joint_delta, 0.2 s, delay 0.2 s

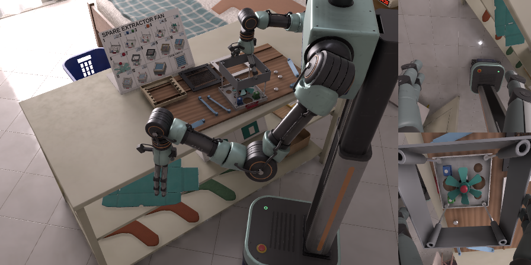R joints -15 42 126 41 -102 76, 334 -346 174, 0 0 -100, 61 -80 0, 126, tips 0 -92 134, 12 90 137, -12 89 136. L joints 21 14 93 14 -115 91, 512 317 193, 0 0 -100, 0 -100 0, 126, tips 0 75 145, 12 -74 147, -12 -74 147. Torso joints 853. Base. Camera 221 1083 1214, 16 -68 -71, -98 -20 -2

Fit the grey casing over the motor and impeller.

R498487494485501489500t500510506i500492504m500492504 B500500500
